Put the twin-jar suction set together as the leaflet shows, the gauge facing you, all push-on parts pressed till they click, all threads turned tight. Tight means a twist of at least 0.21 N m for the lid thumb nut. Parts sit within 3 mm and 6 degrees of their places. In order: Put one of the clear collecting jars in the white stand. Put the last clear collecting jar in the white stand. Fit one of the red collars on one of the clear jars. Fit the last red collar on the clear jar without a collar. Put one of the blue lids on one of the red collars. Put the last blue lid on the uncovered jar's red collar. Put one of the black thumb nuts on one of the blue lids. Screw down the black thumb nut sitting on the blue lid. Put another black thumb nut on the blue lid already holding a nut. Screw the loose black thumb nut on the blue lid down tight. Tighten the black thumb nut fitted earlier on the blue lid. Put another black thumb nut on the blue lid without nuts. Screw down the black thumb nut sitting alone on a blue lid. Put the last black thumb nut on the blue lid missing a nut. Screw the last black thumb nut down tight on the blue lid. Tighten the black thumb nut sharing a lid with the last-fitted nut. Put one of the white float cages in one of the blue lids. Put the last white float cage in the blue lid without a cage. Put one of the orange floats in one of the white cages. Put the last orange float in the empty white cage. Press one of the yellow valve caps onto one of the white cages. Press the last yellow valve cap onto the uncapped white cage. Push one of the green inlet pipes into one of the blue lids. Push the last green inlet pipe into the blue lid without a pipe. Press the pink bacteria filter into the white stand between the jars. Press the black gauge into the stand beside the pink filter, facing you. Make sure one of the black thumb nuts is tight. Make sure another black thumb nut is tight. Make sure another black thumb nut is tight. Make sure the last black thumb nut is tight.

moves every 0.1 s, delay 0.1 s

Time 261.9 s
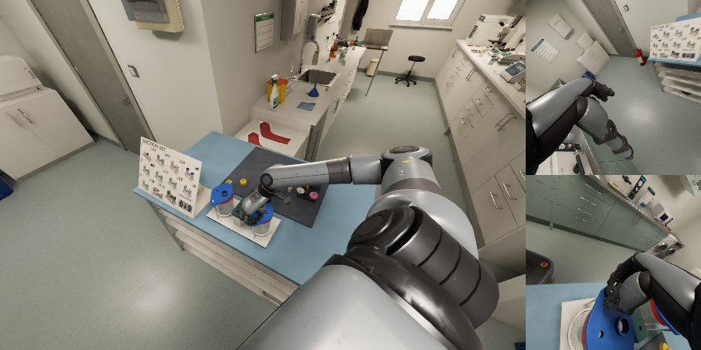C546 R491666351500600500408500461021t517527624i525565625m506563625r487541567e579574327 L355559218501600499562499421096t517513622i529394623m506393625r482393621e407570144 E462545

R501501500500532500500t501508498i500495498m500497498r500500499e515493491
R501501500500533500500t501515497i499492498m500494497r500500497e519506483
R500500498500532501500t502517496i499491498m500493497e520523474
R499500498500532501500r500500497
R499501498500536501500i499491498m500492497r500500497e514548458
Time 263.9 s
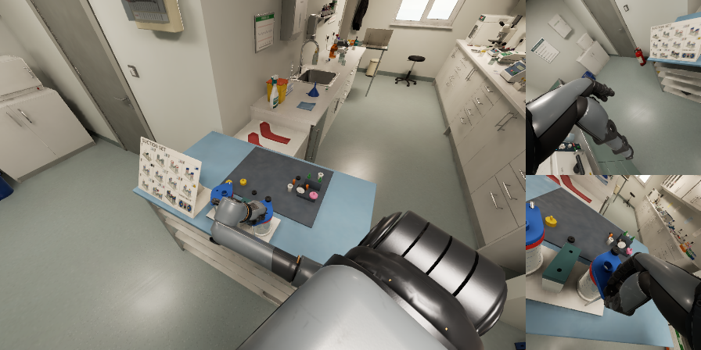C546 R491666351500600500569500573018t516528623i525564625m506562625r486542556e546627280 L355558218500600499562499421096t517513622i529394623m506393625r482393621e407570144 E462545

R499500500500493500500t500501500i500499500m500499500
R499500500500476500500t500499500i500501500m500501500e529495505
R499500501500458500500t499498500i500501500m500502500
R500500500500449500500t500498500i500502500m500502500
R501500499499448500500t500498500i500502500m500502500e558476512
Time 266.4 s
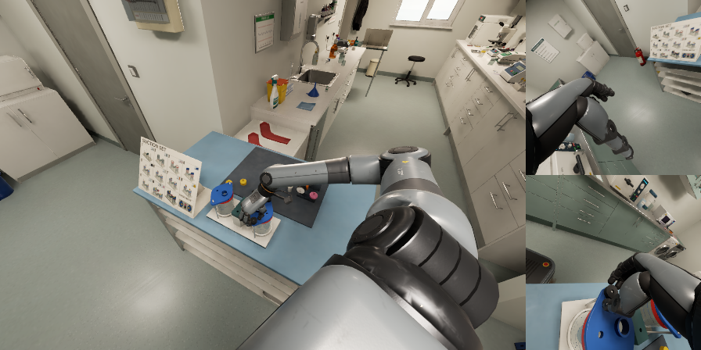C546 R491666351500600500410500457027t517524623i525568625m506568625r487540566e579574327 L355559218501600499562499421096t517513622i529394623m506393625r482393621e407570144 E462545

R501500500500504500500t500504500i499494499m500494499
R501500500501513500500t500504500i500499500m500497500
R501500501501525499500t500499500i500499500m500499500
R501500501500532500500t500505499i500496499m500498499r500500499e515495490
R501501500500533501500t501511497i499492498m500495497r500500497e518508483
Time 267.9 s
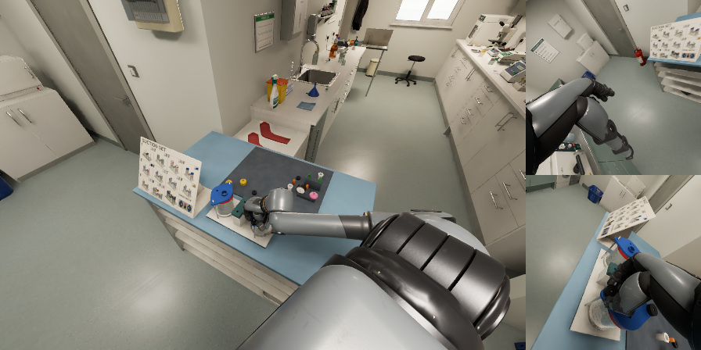C546 R491666351500600500426500568019t516528623i525564625m506562624r487541558e590597301 L355558218501600499562499421096t517513622i529394623m506393625r482393621e407570144 E462545

R499500499500548499500t503515496r500501499
R499500499501553499500
R499500499501553499500e449537475
R499500500500552500500
R499500500500553500500
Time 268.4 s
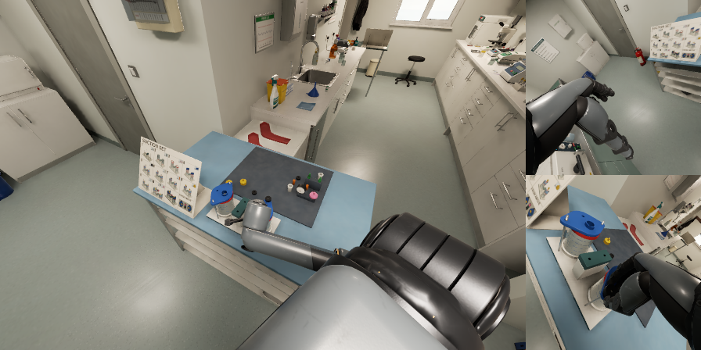C546 R491666351500600500508500600019t517528623i525564625m506562624r487542557e572619284 L355559218501600499562499421096t517513622i529394623m506393625r482393621e407570145 E462545

R499500500500553499500e438517494
R499500500500542499500
R499500500500522499500
hold
hold
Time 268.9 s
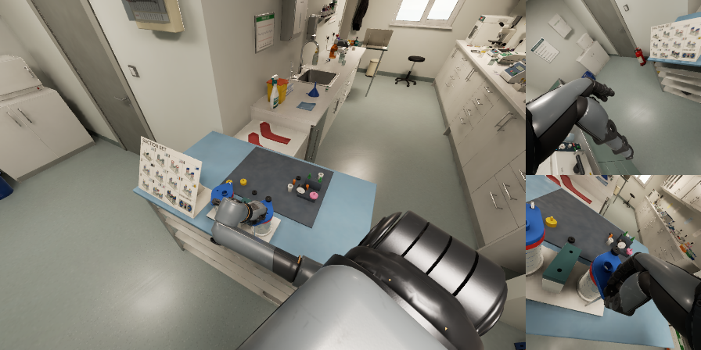C546 R491666351500600500569500572019t516528623i525564625m506562624r487542557e547627280 L355559218501600499562499421096t517513622i529394623m506393625r482393621e407570144 E462545

hold
R499500500499498500500t502508498i500495498m500497498
R499500500499493500500t500501500i500499500m500499500
R499500501500476500500t500499500i500501500m500501500
R499500501500457500500t500498500i500501500m500502500
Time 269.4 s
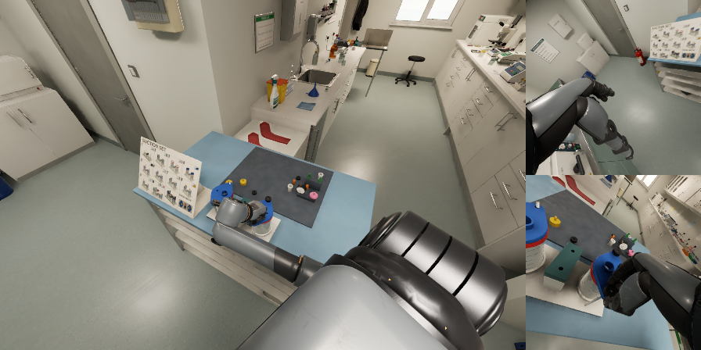C546 R491666351500600500562500578020t517527623i525565625m506563625r487542557e547626280 L355559218501600499562499421096t517513622i529394623m506393625r482393621e407570144 E462545

R500500499500449500500t500498500i500502500m500502500e559483509
R501500499499448500500t500498500i500503500m500502500
R500501500499448501500t500496500i501505500m500507500r500499503
R500501500499448501500m500507500r500499505e551463524
R500500499500448501500t500498500m500505500r500498506
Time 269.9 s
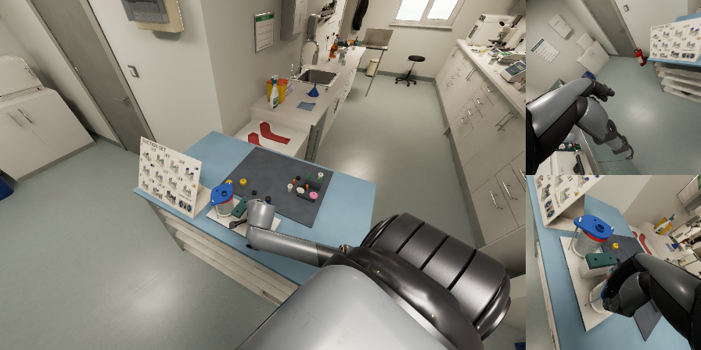C546 R490666351501600500473501596029t517523623i526570625m506568625r487541559e575617285 L355558218501600499562499421096t517513622i529394623m506393625r482393621e407570144 E462545

R500499499500447501500m500501500r500499506
R501499500499449501500
R501499501499451501500r500500503
R501499502499457500500
R502499504499463500500
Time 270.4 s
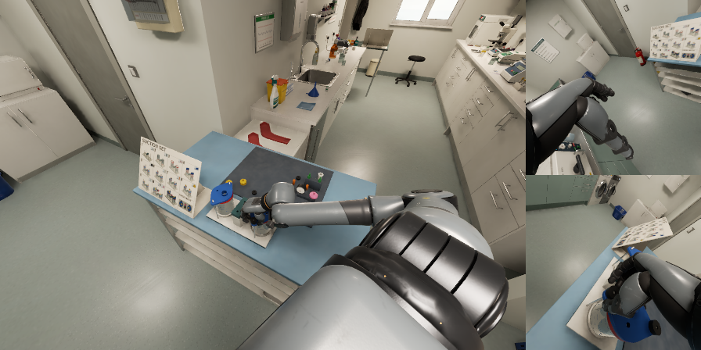C546 R490666350501600500406500533033t516522623i526571625m506571625r487540566e590589309 L355558218500600499562499421096t517513622i529394623m506393625r482393621e407570144 E462545

R502499504499466500500
R502499503499467500500
R500498501499466500500
R499498499499466500500
R499498499499477500500
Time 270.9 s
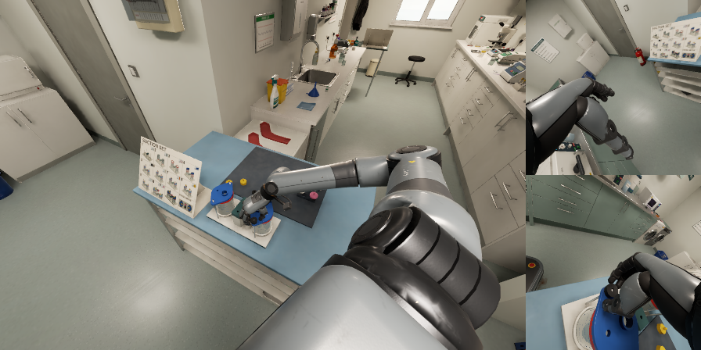C546 R491666351500600501405501469033t517522623i526571625m506571625r487540566e582572325 L355558218501600499562499421096t517513622i529394623m506393625r482393621e407570144 E462545

R499499500499491500500
R500500500499498500500
hold
hold
Rt500502500i500496500m500497500
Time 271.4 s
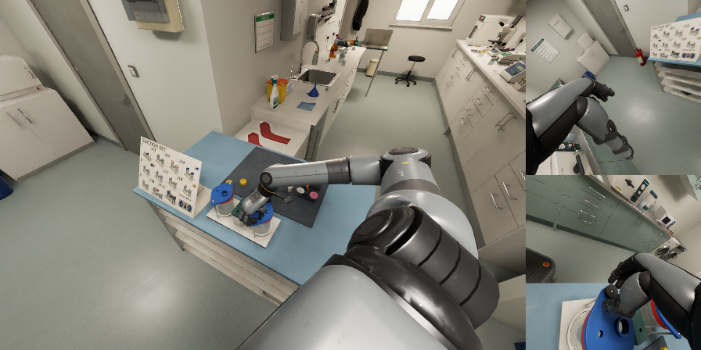C546 R491666351500600500410500456033t517522623i526571625m506571625r487540566e579575327 L355558218501600499562499421096t517513622i529394623m506393625r482393621e407570144 E462545

R500500500500501499500t500505500i499494500m500495500
Ri499494500m500495500
R500499500500501500500t500504500i499493500m500495500
Rt500504500i500498499m500495500
R500500500500501500500i500499499m500494500
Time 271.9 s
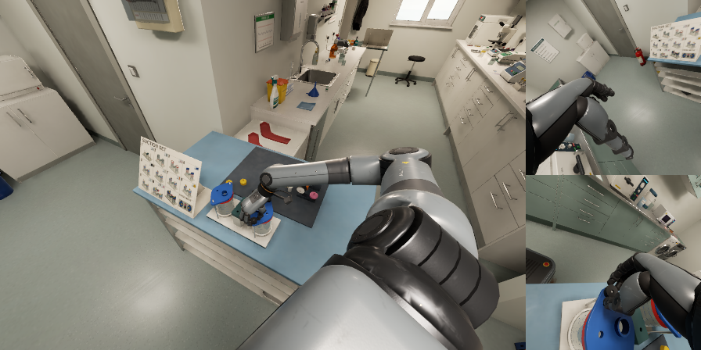C546 R491666351501600500410500457022t517527623i525566626m506565625r487540566e579575327 L355558218501600499562499421096t517513622i529394623m506393625r482393621e407570144 E462545

R501500501500502500500t501505499i499493499m500497499
R501500500500504500500t502516495i499487497m500493496r500501498
R501501501500515500500t503522493i499485496m500490495r500500497
R501501501501527500500t503524491i499484494m500489494
R501500501501533500500t503522493i499485495m500490496r500500497e516495489
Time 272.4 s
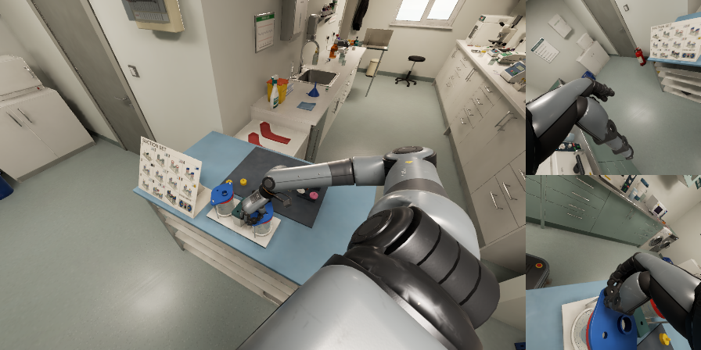C546 R491666351501600499404501473018t517529623i525564625m506563624r487540564e581573326 L355559218501600499562499421096t517513622i529394623m506393625r482393621e407570144 E462545

R501500500500533500500t503525491i499483494m500489495r500500497e518511481
R500500500500533501500t503527489i499482493m500487494
R500500500501533501500t504529488i498481493r500500497
R500500499501533501500
R500500500501533500500r500501497
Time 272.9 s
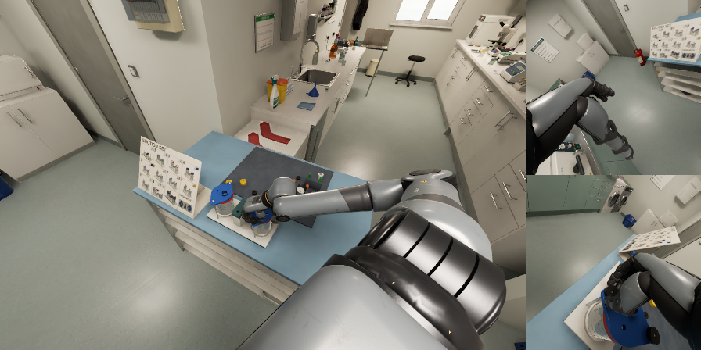C546 R491666350501600499406501534017t516529623i525564625m506563624r487540560e589580315 L355558218501600499562499421096t517513622i529394623m506393625r482393621e407570144 E462545

R500500500501534500500
R500500500501534500500
R500500500501534500500r500501499
R500500500500533500500
R500500500500533499500
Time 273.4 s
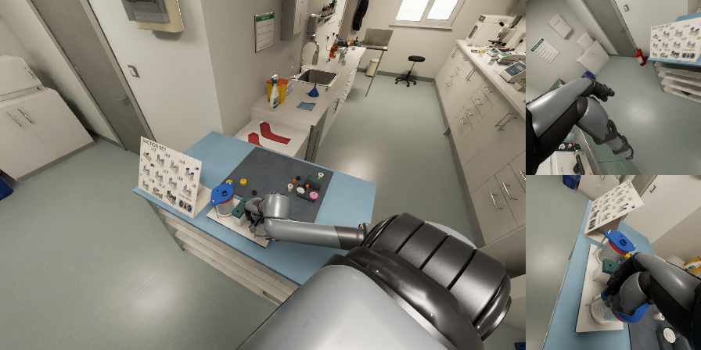C546 R491666351500600500444500583017t516530623i525564625m506563624r487542557e587603296 L355558218501600499562499421096t517513622i529394623m506393625r482393621e407570144 E462545

R500500500500534499500
R500500500501534499500t505526490i499483494m500488494r500501499
R500500500501533500500t505529489i498482494m500487494
R500500500500532500500e467519490
R500500500500533500500
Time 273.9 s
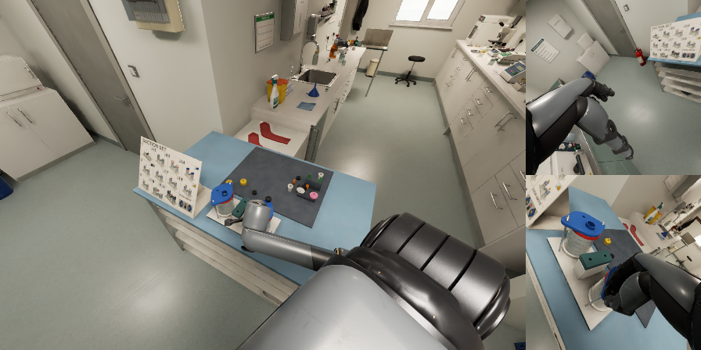C546 R491666351500600500504500600017t516529623i525564625m506563624r486543556e572619284 L355559218501600499562499421096t517513622i529394623m506393625r482393621e407570144 E462545

R500500500500533499500
R500500500500533499500t504522492i499485495m500490496
R501500500500533499500t504520493i499486495m500491496e463508498
R501500500500530500500
R500500499500519500500
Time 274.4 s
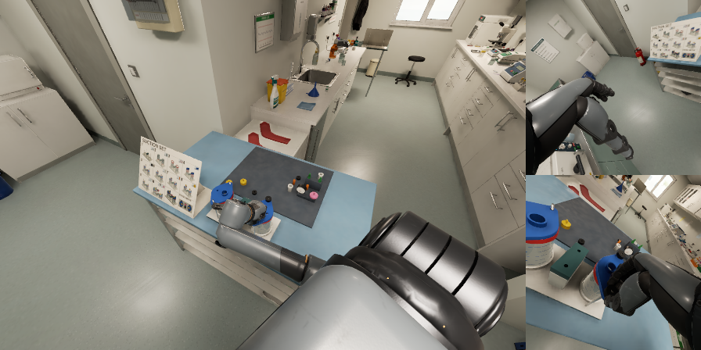C546 R491666351500600500561500579018t517529623i525564625m506563624r486543556e552626281 L355558218501600499562499421096t517513622i529394623m506393625r482393621e407570144 E462545

hold
Rt503521493i499485495
Rt503520494
Rt502515496i499489497m500493498
Rt501505499i500496499m500498499
R501499500499499500500t500499500i500501500m500501500
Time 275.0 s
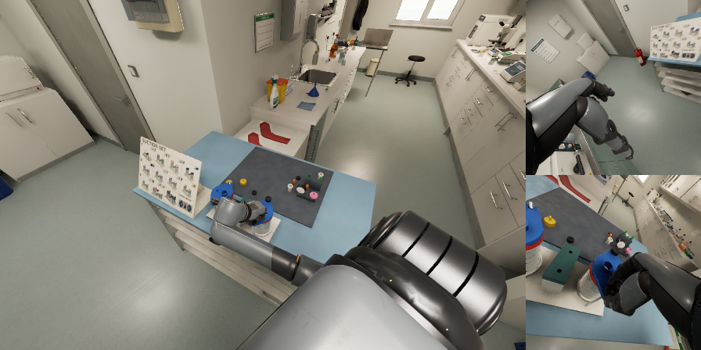C546 R491666351500600500570500572018t517529623i525564625m506563624r486543556e546626280 L355558218501600499562499421096t517513622i529394623m506393625r482393621e407570144 E462545

R501500500499497500500i500501500m500501500
R500500500500493500500t500499500i500502500m500502500
R500500500500476500500t500498500i500502500m500503500
R500500500500458501500t500495500i501506500m500507500r500499502e550489505
R501500500500450501500t500495500m500507499r500499505
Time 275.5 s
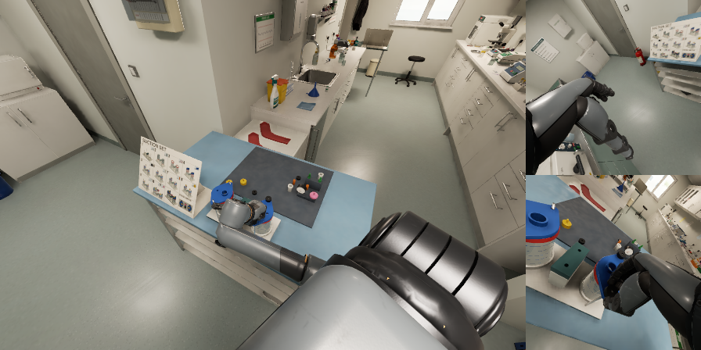C546 R491666351501600499549500587025t517526623i525568625m506567625r486543556e552626281 L355559218501600499562499421096t517513622i529394623m506393625r482393621e407570145 E462545

R501500499500448501500t500497500i500503499m500504500r500499505
R501500499500447501500r500499505e556469518
R500499500500447501500r500499505
R500499500499448501500r500499505
R499499500499448501500
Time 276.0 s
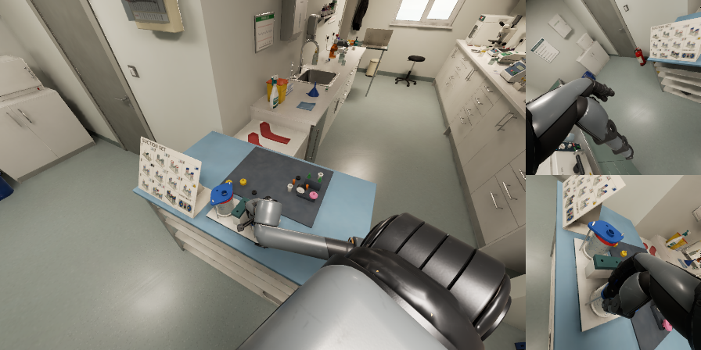C546 R491666351501600500454501589033t517522623i526571624m506572624r487541564e581612289 L355558218501600499562499421096t517513622i529394623m506393625r482393621e407570145 E462545

R499499500500448501500e522439552
R500498501500450501500
R502498503499457501500
R502498504499464501500
R502498504499468500500e483465531
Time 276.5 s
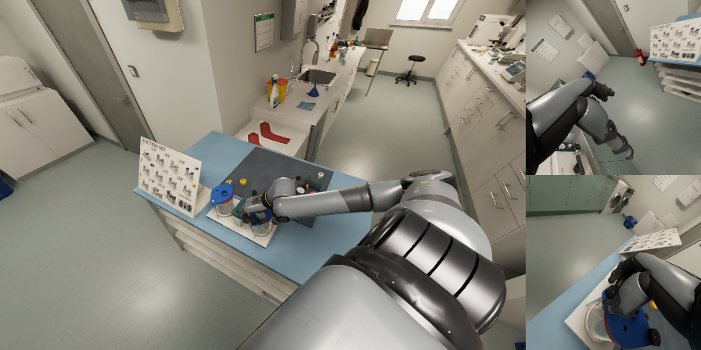C546 R491666350501600500402501520033t517522623i526571624m506572624r487541566e589581315 L355558218500600499562499421096t517513622i529394623m506393625r482393621e407570144 E462545

R501498502500468500500
R500499500499466500500
R499498500499466500500
R498497500499475501500
R499499500499489500500
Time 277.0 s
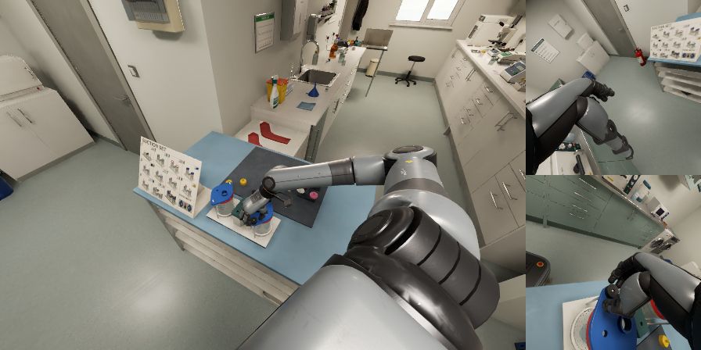C546 R491666351500600500408500461033t517522623i526571624m506572624r487541566e581573326 L355558218501600499562499421096t517513622i529394623m506393625r482393621e407570144 E462545

hold
hold
R500499500m500499500
R500499500500500501500t500504500i500496500m500495500
R500499501500501501500
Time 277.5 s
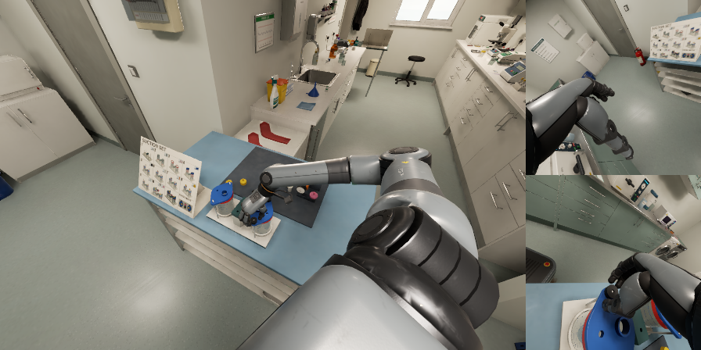C546 R491666351500600500410500456033t517522623i526571624m506571624r487541566e579574327 L355558218501600499562499421096t517513622i529394623m506393625r482393621e407570145 E462545

R500500501m500495500
Rt500503500i500496500m500495500
R500500499500501500500t500503500i500496500m500495500
R500500500500502500500i500496500m500499500
R500500500500504500500t500499500i500501500m500499499
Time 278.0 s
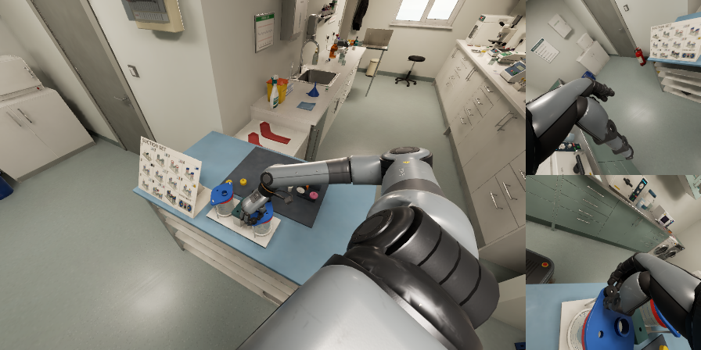C546 R491666351500600500409500458022t517526623i525566625m506565625r487541566e579574327 L355558218501600499562499421096t517513622i529394623m506393625r482393621e407570144 E462545

R501500500500515500500t501511497i500496498m500494497r500500499
R501501501500527500500t502523493i499490497m500488495r500500497
R501500501500532500500t502523493i499489497
R500500499500532500500t503526491i499487496m500486494r500500497e516505485
R499500499500532501500t503527489i499485495m500484493r500500497e519523475
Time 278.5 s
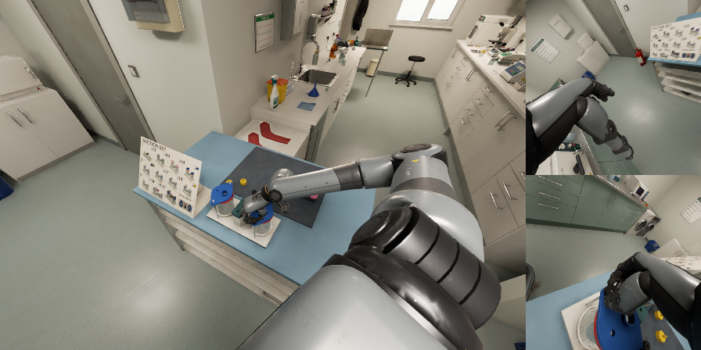C546 R491666351501600499400501496019t517529623i525565624m506564624r487541564e584571325 L355558218501600499562499421096t517513622i529394623m506393625r482393621e407570145 E462545

R499500499500532501500t504528489i499486495
R499500499501533500500i499487496r500500497
R499500500501534500500
R499500500501534500500r500501497
R500500500501534500500
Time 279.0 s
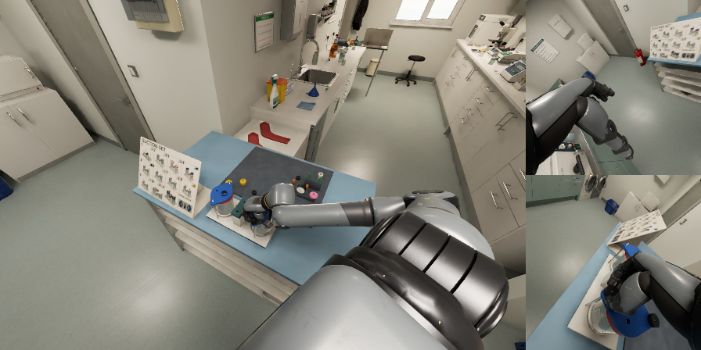C546 R490666351500600499416500554018t516529623i525564624m506564624r487541560e591589308 L355558218501600499562499421096t517513622i529394623m506393625r482393621e407570144 E462545

R500500500500534500500
R500500500500533500500r500501498
R500500500500534500500
R500500500500534500500
R500500500500533499500
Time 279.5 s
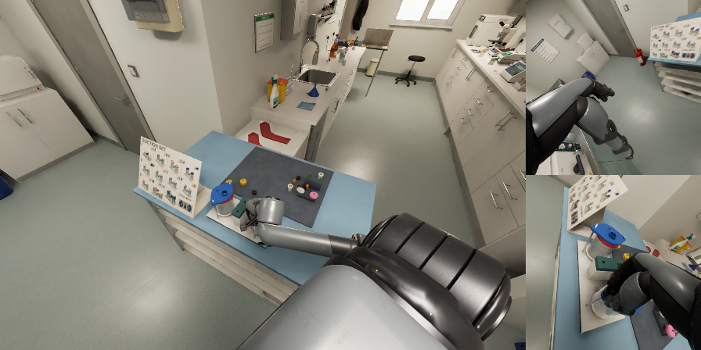C546 R491665351499600499464500593018t515530623i525564624m506564624r486542557e583609290 L355558218501600499562499421096t517513622i529394623m506393625r482393621e407570144 E462545

R500500501500534499500
R500500501500534499500e465520490
R500500500500534499500t507528489
R500500500500533499500t507525490i499489496m500486494
R501500500500533500500t508528489i499487495m500484493
